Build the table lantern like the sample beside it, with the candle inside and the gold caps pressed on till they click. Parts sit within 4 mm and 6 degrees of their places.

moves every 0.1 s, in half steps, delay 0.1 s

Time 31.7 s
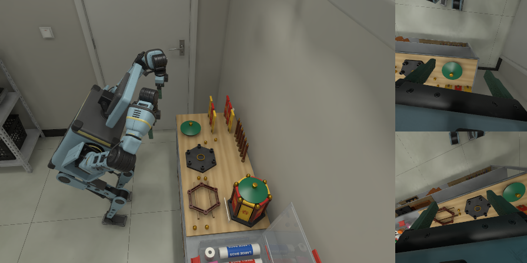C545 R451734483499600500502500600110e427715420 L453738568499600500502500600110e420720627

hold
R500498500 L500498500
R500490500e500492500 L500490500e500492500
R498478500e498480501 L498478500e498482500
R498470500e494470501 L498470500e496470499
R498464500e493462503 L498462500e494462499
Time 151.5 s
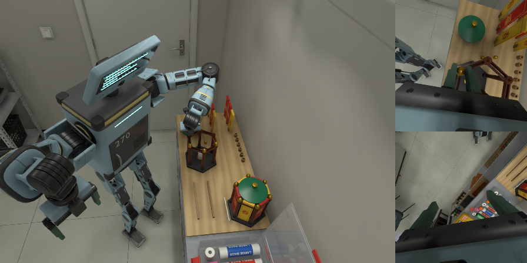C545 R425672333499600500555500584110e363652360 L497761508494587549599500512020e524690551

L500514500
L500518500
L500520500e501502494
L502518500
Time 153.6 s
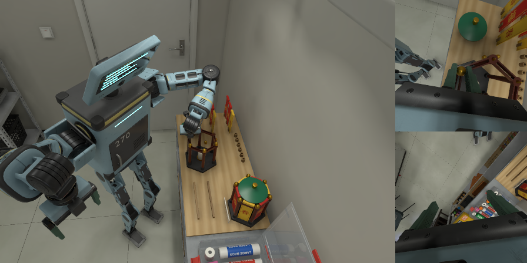C545 R425671333499600500555500584110e362652360 L497767508494586550599500512019e525693549

L500508500500500500519
hold
hold
hold
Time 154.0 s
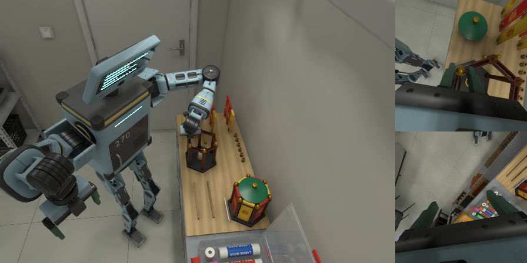C545 R425671333499600500555500584110e362652360 L497768508494586550599500512036e525693549

L500498500
L500480500
L500462500
L500458500
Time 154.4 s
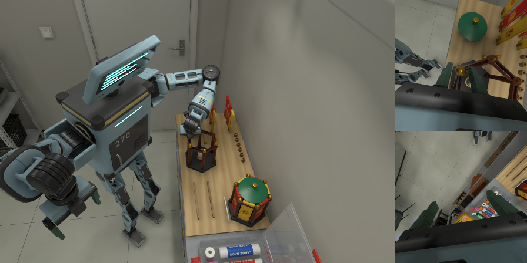C545 R426672333499600500555500584110e362652360 L497766508494586550599500512038e525693549

L500464502
L500480500
L500494500
hold
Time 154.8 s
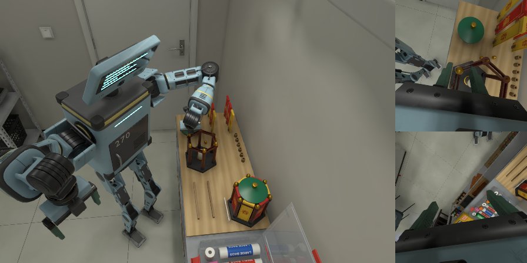C545 R425672333499600500555500584110e362652360 L497759508494587550599500512038e524689551

hold
B500501501
B498504510
B493510525
B488518542
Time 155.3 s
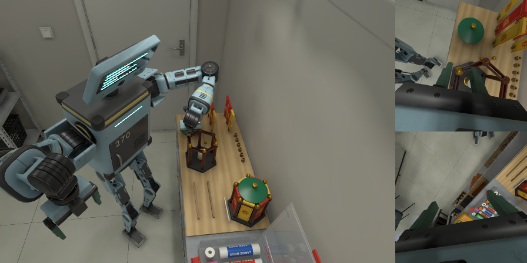C545 R427672333499600500554500584110e364652360 L497758509493586550599500513038e524689553

B485524555
B483527564
B482527567
B482526563
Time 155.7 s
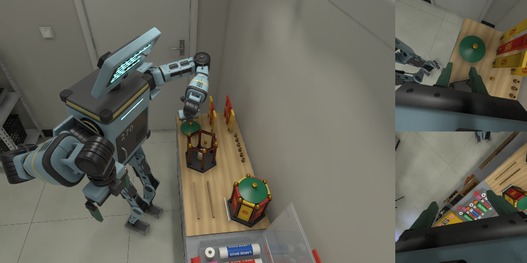C545 R449671349499600500541500591110e382652366 L491759534486586548596500528038e511689581

B485522554
B489516540
B494509523
hold
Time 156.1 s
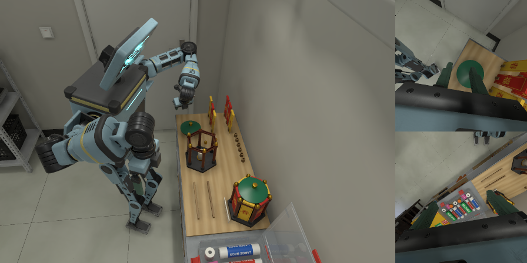C545 R470671371499600500524501597110e402652375 L480759560478587545590501544038e491689610

hold
hold
hold
hold
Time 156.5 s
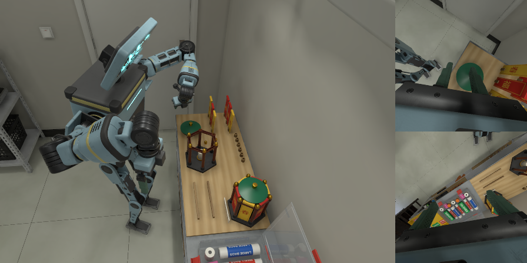C545 R471672370499600500524500597110e402652375 L480759559477586545590500544038e491689609

hold
hold
hold
L517516490494504499497
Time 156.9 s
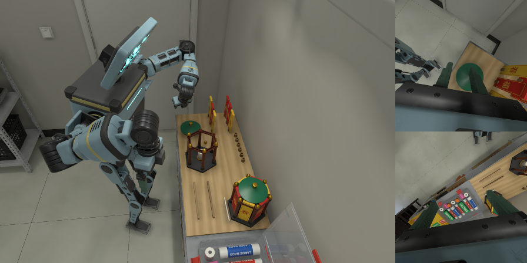C545 R471672371499600500524500597110e402652375 L480759560477586545590500544038e491689609

L533534481486506497500
L552550469477510493500
L565562460471514491500
L572570455469514491500
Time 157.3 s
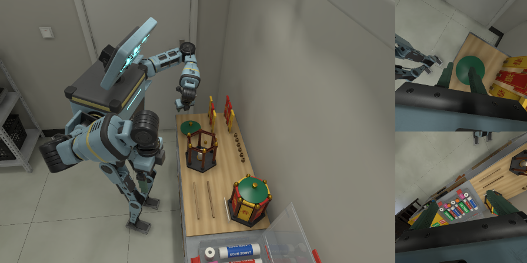C545 R471672371499600500524500597110e402652375 L486765556481591538592502540035e491692609

L574570456469514491500e505530495
L575570454468516488500e505530495
L575570452468516488500e503534495
L575570452467514490500e504538493
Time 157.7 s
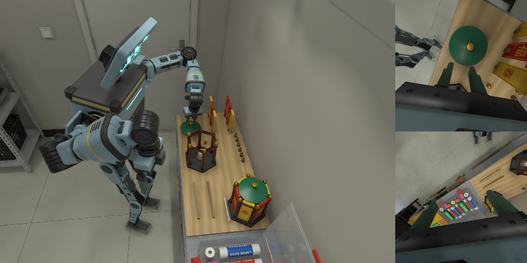C545 R471672370499600500524500597110e402652375 L502780546491598518595504530035e493699608

L575568452465514490500e504536491
L570568455467514490500
L565560460472514489500
L551544467478510491500
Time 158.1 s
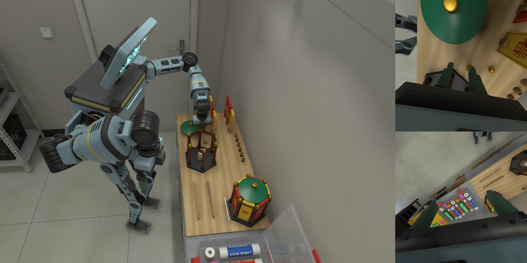C545 R471672370499600500524500597110e402652375 L517795536498600495598503519035e494708605

L534532477483508494500
L517514488
L505506495
hold
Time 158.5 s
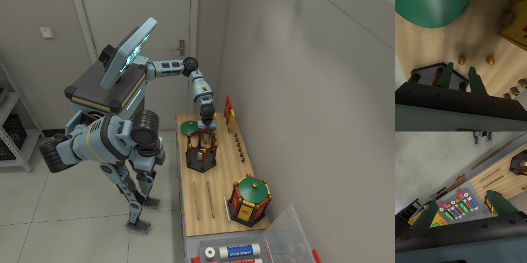C545 R471672371499600500524500597110e402652375 L525802531501599483599501512035e495713603

hold
L500512500
L500526498498500500500
L500536498
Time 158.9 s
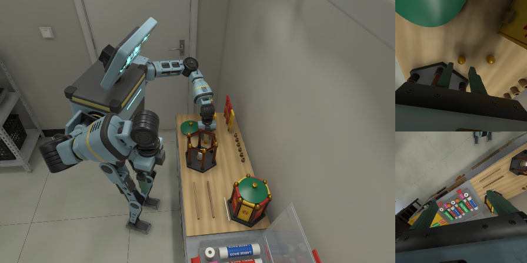C545 R470672370499600500524500597110e402652375 L526803531502598483599501512035e495713603

L500540500
L500532500
L500522500
L500510500
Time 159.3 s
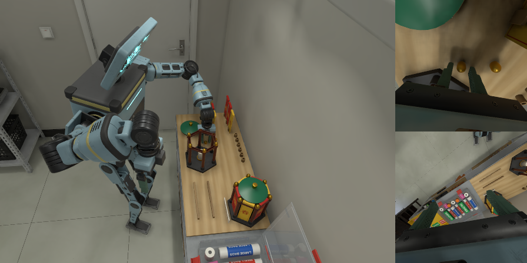C545 R471672370499600500524500597110e402652375 L525811531501598482599501512035e495718601

hold
hold
L500500500500500500465
hold
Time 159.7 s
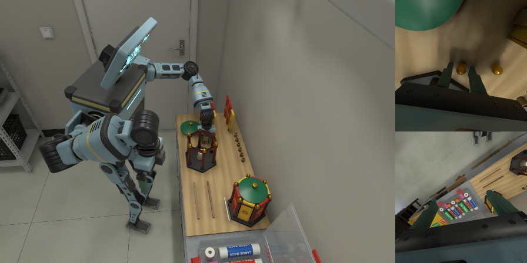C545 R471672371499600500524500597110e402652375 L525812531502598482599501512035e495718601

hold
hold
L500496500
L500480500
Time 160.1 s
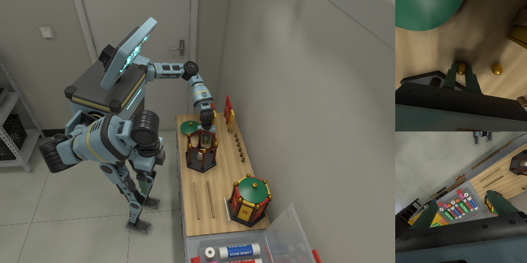C545 R471672370499600500524500597110e402652375 L525812531502598482599501512020e495718601

L500456500e502472509
L500430500e501458515
L499410498
L497400497
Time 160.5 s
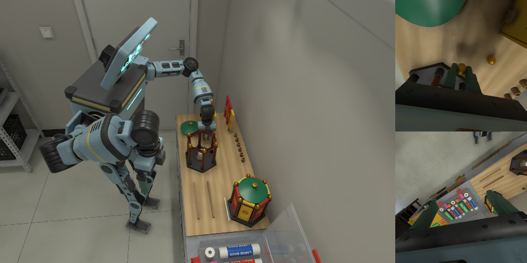C545 R471672370499600500524500597110e402652375 L526801531502598482599500512020e495713603

L495400495
L494398492
L491398488e496450507
L484402482
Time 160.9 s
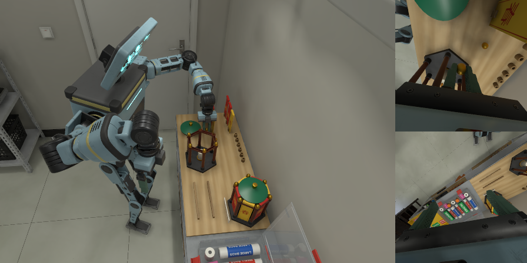C545 R471672371499600500524500597110e402652375 L524779530502598482599500512020e493704607

L478408472
L469432464
L466460459
L469490464
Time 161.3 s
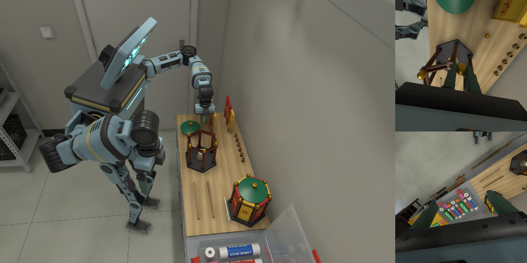C545 R470672370499600500524500597110e402652375 L519762523502598482599501512020e493695606

L476508470
L486512482
hold
hold
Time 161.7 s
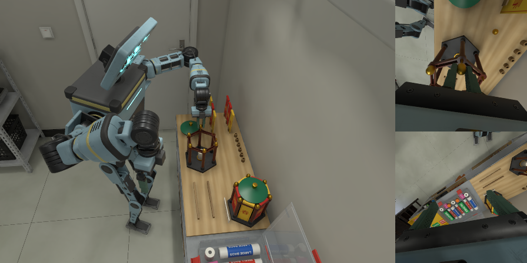C545 R471672370499600500524500597110e402652375 L515762518501598482599501512020e496695602

hold
L501504502
L501508502
L500514500e501498496
L500518500
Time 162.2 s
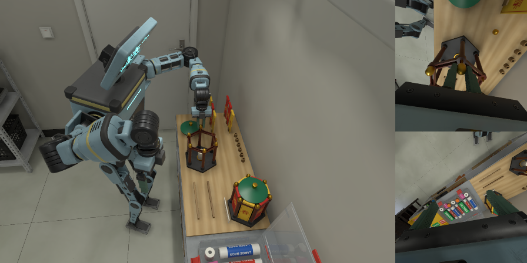C545 R471672370499600500524500597110e402652375 L515763518501598482599501512020e496695602

L500518500
L500520500
L500520500
L500522500
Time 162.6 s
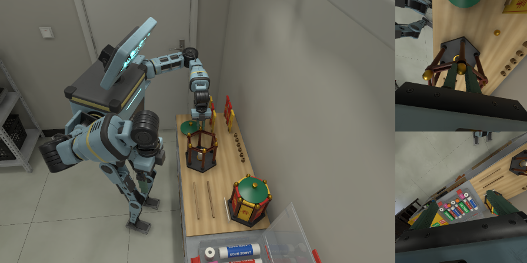C545 R471672370499600500524500597110e402652375 L515767518501598482599501512020e496696602

L500528502
L500534502
L499534504
hold
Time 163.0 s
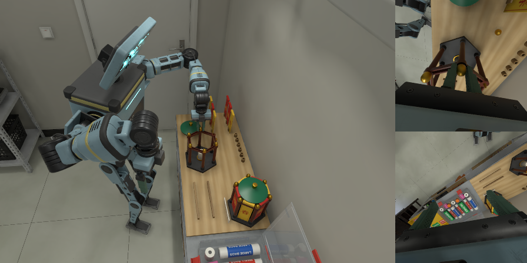C545 R470672370499600500524500597110e402652375 L515769518502598481599500512020e496697602

hold
hold
L499518504
L499506504
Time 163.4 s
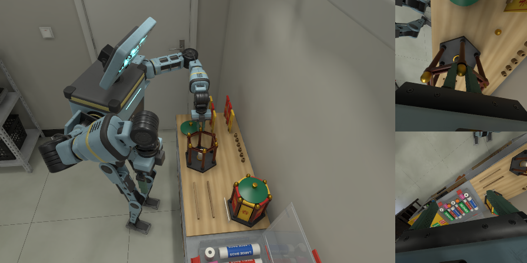C545 R470672370499600500524500597110e402652375 L515769518502598481599500512020e496698602

L500500502
L500494502
L500492502
hold
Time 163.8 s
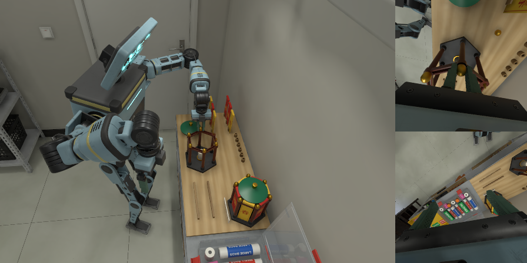C545 R471672370499600500524500597110e402652375 L515768518501598482599501512020e496698602

hold
hold
hold
hold
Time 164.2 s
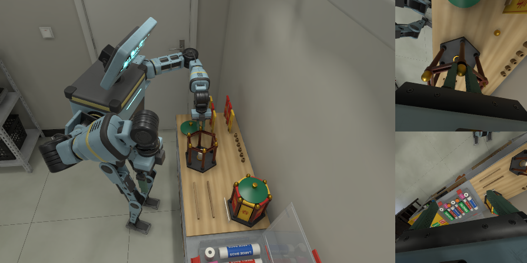C545 R470671371499600500524500597110e402652375 L515767518502598482599501512020e496697602

hold
L500502498
hold
L500502500
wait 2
L500488500
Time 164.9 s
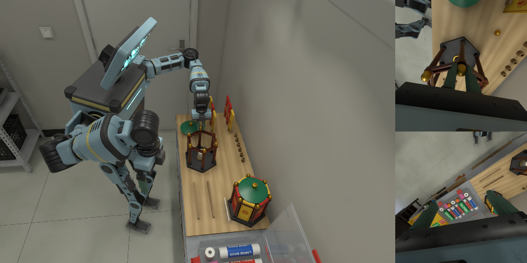C545 R470672371499600500524500597110e402652375 L515768518502598482599501512020e496697602

L500476500
L500474500
L498480500
L500488500
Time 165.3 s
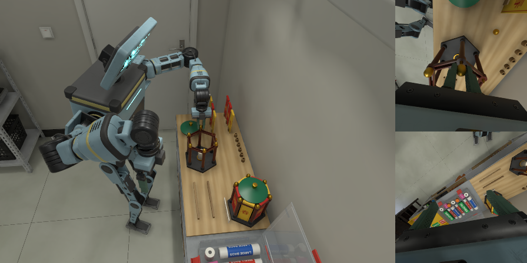C545 R470672371499600500524500597110e402652375 L515764518502598482599501512020e496696602

hold
hold
hold
L498508500
L498516500
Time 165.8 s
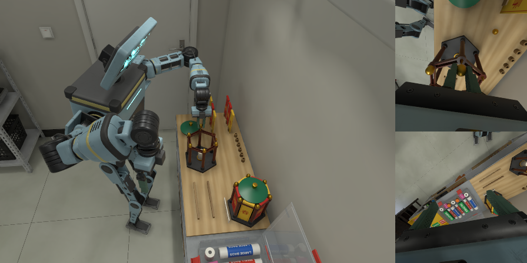C545 R471672371499600500524500597110e402652375 L515762518502598482599501512020e496695602

L498522500e503502497
L500522500
L500520500
L500516500
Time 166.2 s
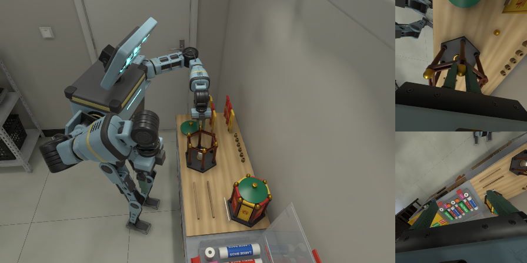C545 R471672370499600500524500597110e402652375 L514766518502598482599501512020e496696602

L500510500
L500506500500500500510
hold
hold
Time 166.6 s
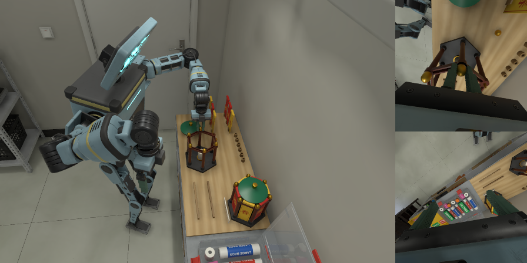C545 R470672371499600500524500597110e402652375 L514769518501598482599501512030e496697602

hold
L500498500502500500500
L500486502510500502500
L501472504518500502500
